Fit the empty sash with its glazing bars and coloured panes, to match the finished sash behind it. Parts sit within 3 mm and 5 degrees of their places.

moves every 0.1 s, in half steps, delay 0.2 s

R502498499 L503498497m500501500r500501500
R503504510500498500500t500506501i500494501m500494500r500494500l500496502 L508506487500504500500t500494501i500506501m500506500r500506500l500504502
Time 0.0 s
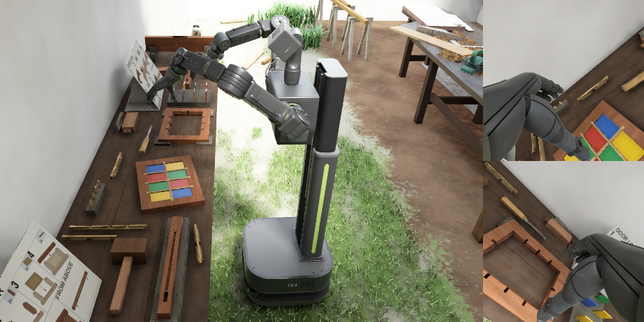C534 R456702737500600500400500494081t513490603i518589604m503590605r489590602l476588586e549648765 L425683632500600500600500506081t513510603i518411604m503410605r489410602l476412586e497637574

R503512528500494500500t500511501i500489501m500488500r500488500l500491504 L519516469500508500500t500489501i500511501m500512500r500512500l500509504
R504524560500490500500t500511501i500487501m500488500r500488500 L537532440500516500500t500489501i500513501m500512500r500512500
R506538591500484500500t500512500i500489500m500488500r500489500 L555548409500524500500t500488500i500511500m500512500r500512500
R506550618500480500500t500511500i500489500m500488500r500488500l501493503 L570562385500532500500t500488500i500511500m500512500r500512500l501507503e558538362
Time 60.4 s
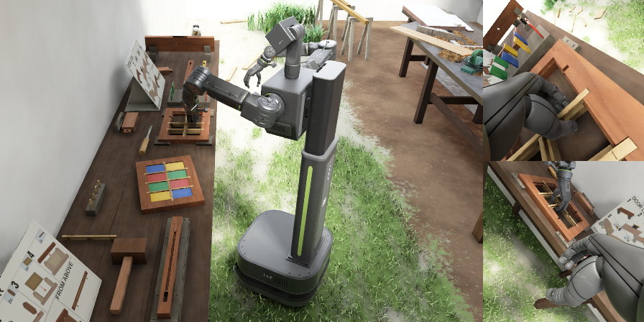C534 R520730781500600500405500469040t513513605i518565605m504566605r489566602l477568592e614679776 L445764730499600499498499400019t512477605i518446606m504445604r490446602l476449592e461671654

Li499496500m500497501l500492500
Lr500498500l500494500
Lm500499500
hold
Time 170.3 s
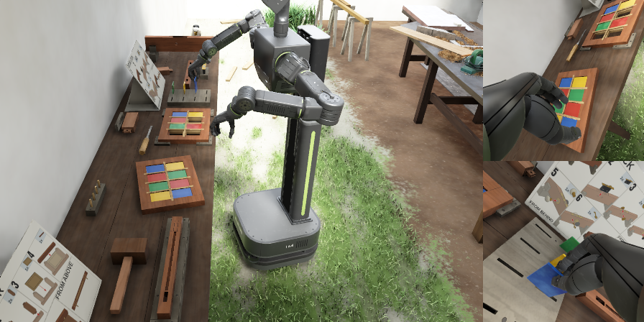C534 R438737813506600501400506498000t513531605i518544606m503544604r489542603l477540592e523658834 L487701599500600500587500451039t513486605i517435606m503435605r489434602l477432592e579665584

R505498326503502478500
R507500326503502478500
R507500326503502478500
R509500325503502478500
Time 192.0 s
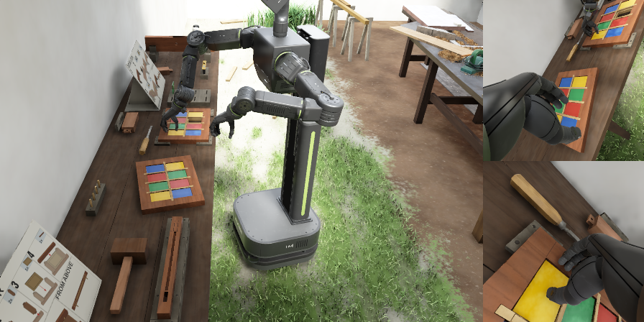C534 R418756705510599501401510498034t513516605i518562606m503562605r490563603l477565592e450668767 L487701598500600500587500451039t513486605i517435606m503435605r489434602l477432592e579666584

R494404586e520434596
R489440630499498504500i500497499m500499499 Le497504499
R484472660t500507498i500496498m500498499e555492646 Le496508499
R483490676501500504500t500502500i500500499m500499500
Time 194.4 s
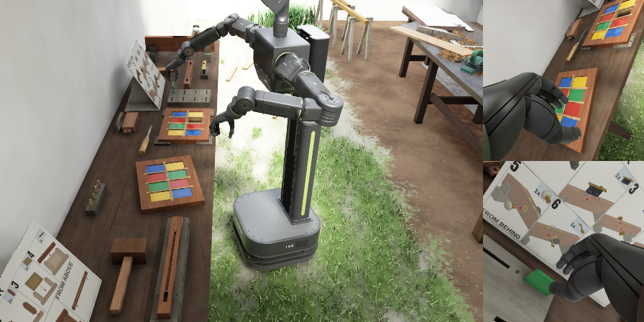C534 R405741823500600500400500498021t513523605i518556605m503556605r490557602l477559592e494662828 L487701599500600500587500451039t513486605i517435606m503435605r489434602l477432592e579666584

hold
R503500497
hold
R503500497
R503498497
hold
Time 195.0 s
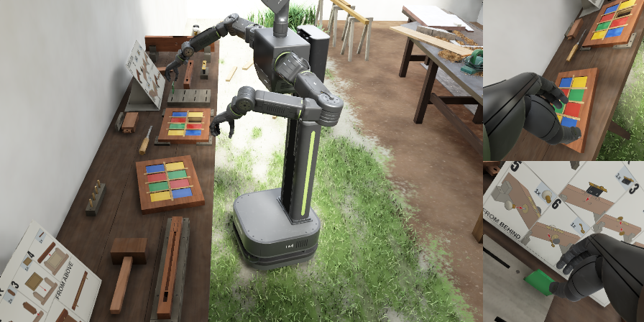C534 R405741823500600500400500498021t513523605i518556605m503556605r490557602l477559592e494662828 L487701599500600500587500451039t513486605i517435606m503435605r489434602l477432592e579666584

hold
hold
R501514502t500503500i500498500m500498500r500497500l500498500
R501530502i500499500m500499500r500496500l500495500
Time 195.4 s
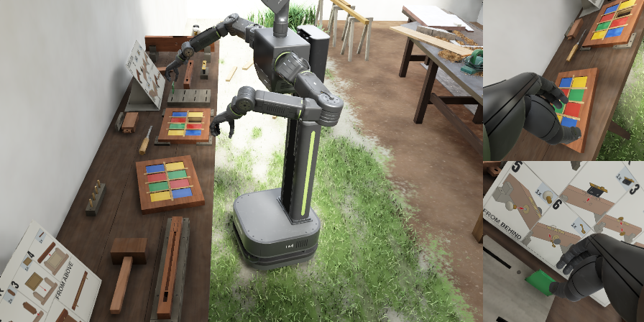C534 R405741822500600500400500498021t513523605i518556605m503556605r490557602l477559592e494662828 L487701599500600500587500451039t513486605i517435606m503435605r489434602l477432592e579666584

R501542502t500508498i500497499m500498499
R500542500t500501500i500499500m500499500l500497500
R501530502t500504499i500498500m500499500
Rt500499501i500500501
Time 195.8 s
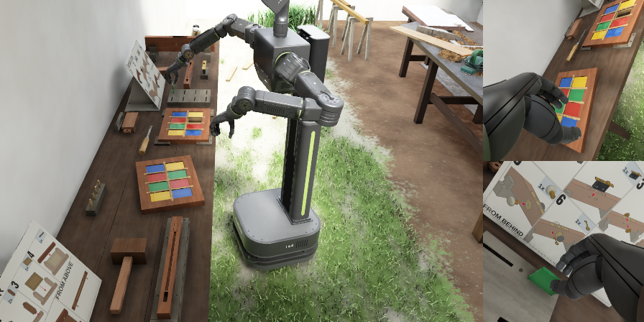C534 R405746823500600500400500498014t513528604i518554605m503554605r490553602l477554592e492663827 L487701599500600500587500451039t513486605i517435606m503435605r489434602l477432592e579666584

Rt500501500
R502500499t500505499i500497499m500498500r500496500l500496500
Rt500503500i500495500m500495500r500494500l500495500
Rt500503500i500495500l500495500
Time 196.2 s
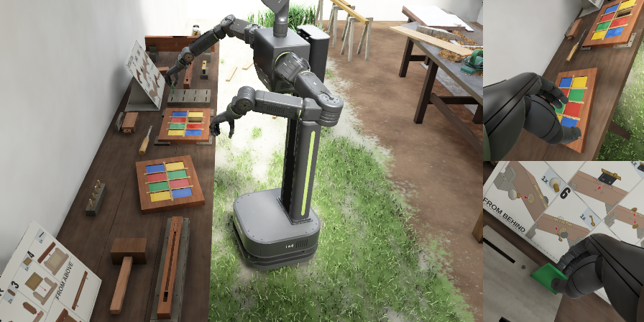C534 R405749823500600500400500498013t513528604i518554606m503554605r490553602l477554592e490663826 L487701599500600500587500451039t513486605i517435606m503435605r489434602l477432592e579666584

Rt500502501i500496500m500495500r500494500l500495500
Rt500503501i500494500m500495500r500494500l500495500
Rt500504500i500495500m500495500
Rt500499500i500495500m500495500r500500499l500497500
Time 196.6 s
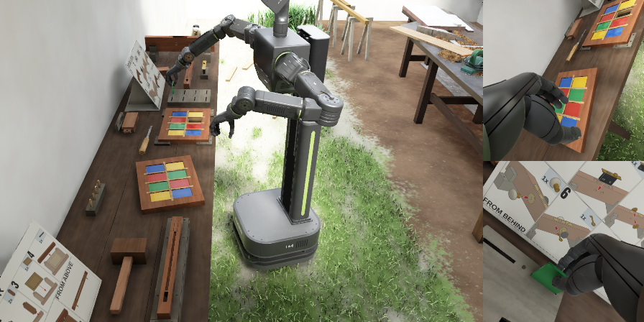C534 R405749823500600500400500498004t513531605i518548605m503548605r490546603l477547592e490664826 L487701599500600500587500451039t513486605i517435606m503435605r489434602l477432592e579666584

Rt500505498i500498499m500500499r500497499l500497500
Rt501511496i499497498m500500499
Rt501514496i499497498r500498499
Rt501512496m500499499r501497499
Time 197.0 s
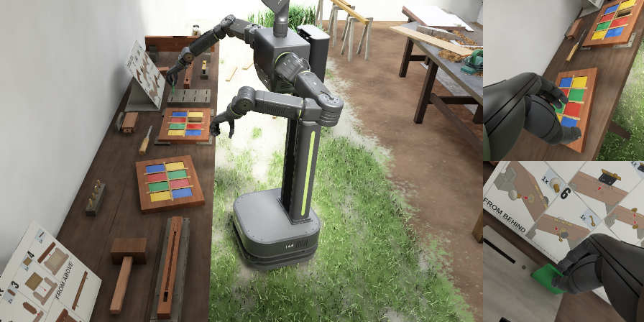C534 R405749823500600500400500498001t513531605i518544606m503545605r489544603l477543592e490663826 L487701599500600500587500451039t513486605i517435606m503435605r489434602l477432592e579666584

Ri500496498r501496498
Rt501510497i500495498m500498499r501496498
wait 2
R502478499
R502456499500500500500
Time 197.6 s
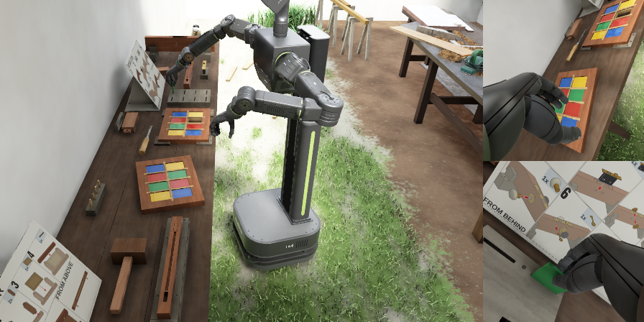C534 R405749823500600500400500498000t513532605i518545605m503546605r489544603l477542592e490664826 L487701599500600500587500451039t513486605i517435606m503435605r489434602l477432592e579666584

R506436492501500497500
R512430477502500493500
R526444437502502487500
R543468398502502480500r500499499
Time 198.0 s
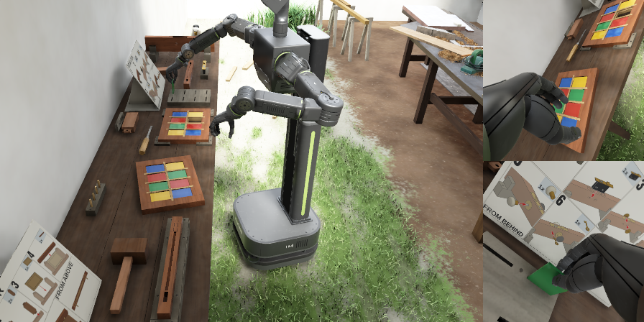C534 R405743822501600500400501498000t513533605i518546605m503545605r490544602l477542592e493663827 L487701599500600500587500451039t513486605i517435606m503435605r489434602l477432592e579666584

R555486365505502475500
R562494348504502473500
R566498340505502471500
R569500337505504471500
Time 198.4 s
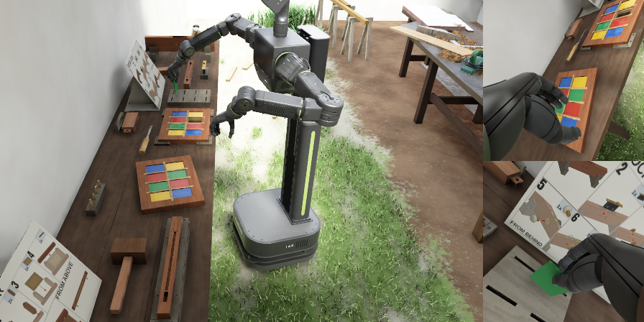C534 R412737807511599502401511499000t513533605i518546605m503545605r490543602l477542592e496661828 L487701599500600500587500451039t513486605i517435606m503435605r489434602l477432592e579666584

R569500337505504469500e433492467
R569500337503502470500e420492454
R569500337503502470500e410488443
R572502338505502469500e404492430
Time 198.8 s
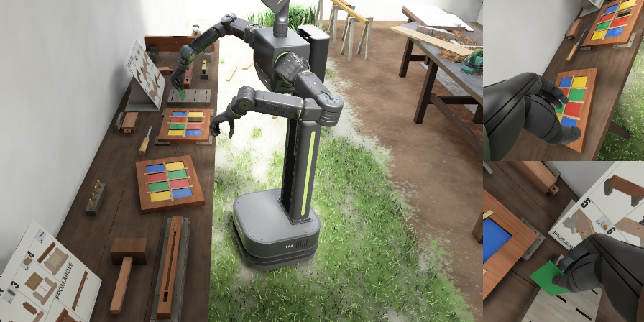C534 R421737785524597504403524501000t513533605i518546605m503545605r489543602l477542592e490661826 L487701599500600500587500451039t513486605i517435606m503435605r489434602l477432592e579666584

R572502338505502469500e400494419
R571502341505502471500e397496403
R564506353503502472500
R556512375503502476500
